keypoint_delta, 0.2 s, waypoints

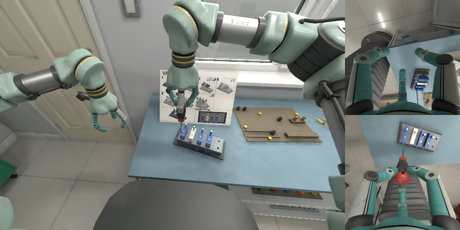R 31 307 342, 2 100 1, 79 -1 -61, 22, tips 0 -20 146, 17 9 146, -16 8 145. L -238 413 353, 0 100 1, -24 0 97, 63, tips 0 39 147, 34 -20 147, -34 -20 146. Base. Head 5 46. Camera 1393, 0 72 69, 100 0 0

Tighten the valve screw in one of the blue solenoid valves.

R505504517509501478499499528t500516492i484488490m515489490 L499500500500500504502500496i499501499m500500500 B500501500
